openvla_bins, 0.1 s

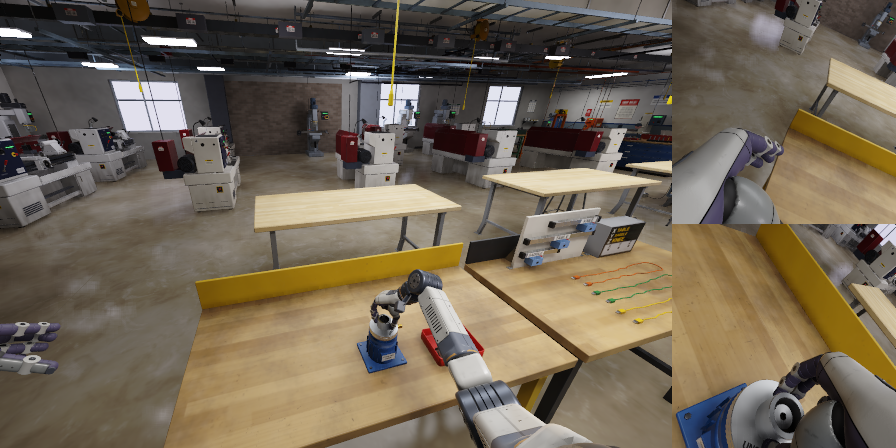R 159 322 850, 0 92 40, -75 -26 61, 36, tips 14 20 124, 24 72 125, 6 72 125, -10 40 63, -21 39 58. L -440 188 394, 61 32 72, 72 15 -68, 96, tips 15 12 123, 21 -106 124, 4 -106 125, -13 -107 122, -28 -104 102. Base. Camera 1644, 0 -92 -40

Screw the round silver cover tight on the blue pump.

127 128 128 128 163 143 57 128 128 128 127 127 129 128 127 128 128 128 128 128 128 128 128 128 128 128 128 128 255 128 128 128 128 128 128 128 128 128 128 128 128 128 128 128 128 128 128
